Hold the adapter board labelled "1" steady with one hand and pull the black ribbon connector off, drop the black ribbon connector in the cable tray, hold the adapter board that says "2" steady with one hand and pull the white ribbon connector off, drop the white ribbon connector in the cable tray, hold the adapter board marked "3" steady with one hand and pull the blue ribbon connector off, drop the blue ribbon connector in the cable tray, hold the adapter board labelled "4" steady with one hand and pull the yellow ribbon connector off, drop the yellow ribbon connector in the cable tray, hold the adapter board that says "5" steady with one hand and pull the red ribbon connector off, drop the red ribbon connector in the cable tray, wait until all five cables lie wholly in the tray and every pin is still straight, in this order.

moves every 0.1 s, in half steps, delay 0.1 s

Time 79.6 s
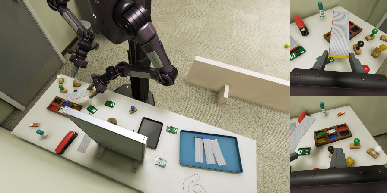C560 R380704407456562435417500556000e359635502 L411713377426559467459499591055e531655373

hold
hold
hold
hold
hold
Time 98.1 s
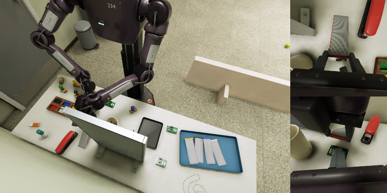C560 R415726339505553416400500493000e358643427 L417724327490597476407499537055e501662382

R464456577503516501500e467474539 L561444549485524507500e589522543
R476468554501512502500 L571450552484526509500
R488484532500508500500 L578456548483526510500
R495494513 L586468541483528512500
L591478538484528514500
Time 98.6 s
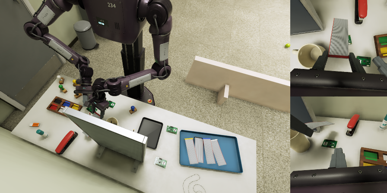C560 R407716356496555417400500505000e350637436 L434709340476591466418500557055e528666392

L597486536483528516500e663422497
L598490533484526518500e659394497
L599498526485518515500e634384502
L599506515486506513500
L600516497487492510500
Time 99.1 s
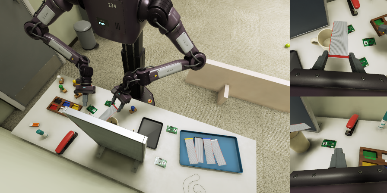C560 R407716356495555417400500506000e350637437 L460705349455580461434499575055e570643393

L601526486490482507500
L604532482492476506500
L606532481492474506500
L606532481493472503500
L606532481493472503500
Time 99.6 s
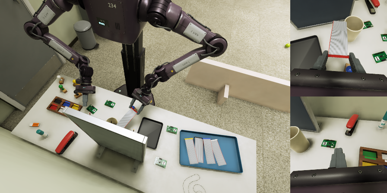C560 R407716356495555417400500506000e350637437 L488712346457573447423500563055e584621394

L604530478492474506500
L605524475491474504500
L604518469493472503500
L604512463492472501500
L604508458492472501500
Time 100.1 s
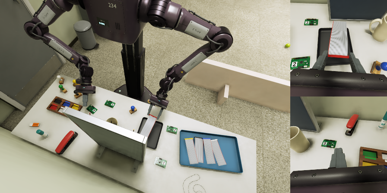C560 R407716356495555417400500506000e350637437 L518719339469567432409500542055e586613394

L605506455492472501500
L604504454492472501500
L605504455494470501500
L605504455493470499500
L604504458491472500500
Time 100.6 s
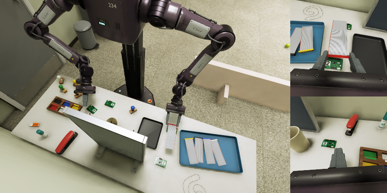C560 R407716356495555417400500506000e350637437 L547721327488561422401500516055e586610393

L595508462492474501500
L581516466494478501500
L557530477496484500500
L534540487498490501500
L514540498
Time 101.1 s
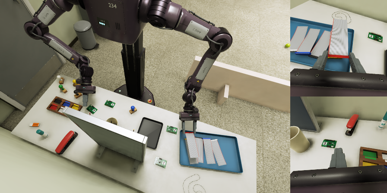C560 R407716356495555417400500506000e350637437 L571726316505556417400500494055e585617396

L503532501
L497520503
hold
L499500503
hold
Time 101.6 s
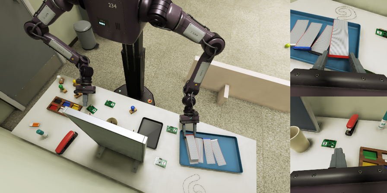C560 R407716356495555417400500506000e350637437 L573733316506556418400500492055e583625400

hold
hold
hold
hold
R497500503 L498496505
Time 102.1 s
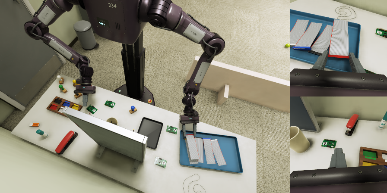C560 R407716356495555417400500506000e350637437 L573733316506556418400500492055e583625400

L499494507
hold
hold
hold
hold
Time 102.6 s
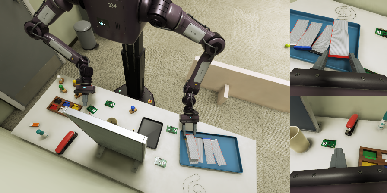C560 R407716356495555417400500506000e350637437 L573733316506556418400500492055e583624399

hold
hold
hold
L498498501499500498518
hold
hold
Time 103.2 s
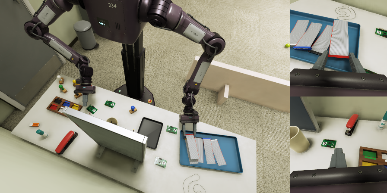C560 R407716356495555417400500506000e350637437 L573733316506556418400500492055e583625399

hold
hold
hold
hold
hold
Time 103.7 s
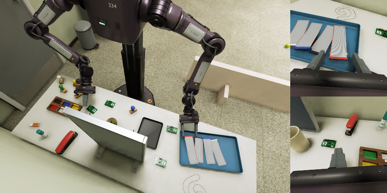C560 R407716356495555417400500506000e350637437 L573733316507556418400501492073e583625400

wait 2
R499498503500500500540 L499486503
R499498503500500500540 L500472504500500500518
R499498503500500500540 L501452506
R499500503500500500540 L500432511
R498500501500500500540 L498416516
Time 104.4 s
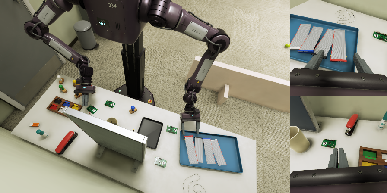C560 R407716356495555417400500506011e350637437 L573725317507556418400501492085e585618397

R498500501500500500540 L495414524
R499498503500500500540 L496426526
R499498503500500500540 L498442521
R499498503500500500529 L499466513
L499486507
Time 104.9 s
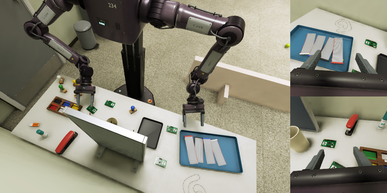C560 R407716356495555417400500506083e350637437 L573706322506557418400500493091e584594382

L500494504
hold
hold
R497500503
hold
hold
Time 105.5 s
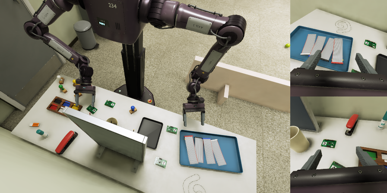C560 R407716356495555417400500506090e349637437 L573705322506556418400500492091e583592380

hold
hold
hold
hold
hold
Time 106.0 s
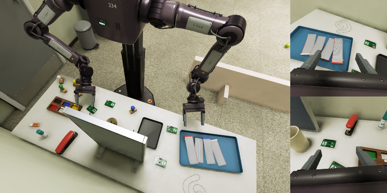C560 R407716356495555417400500506090e349637437 L573705322506556418400500492091e583592380

hold
hold
hold
hold
hold
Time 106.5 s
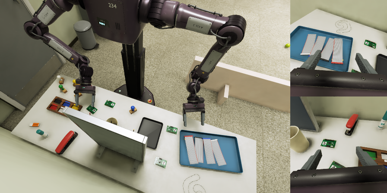C560 R407716356495555417400500506090e349637437 L573705322506556418400500492091e583592380

done
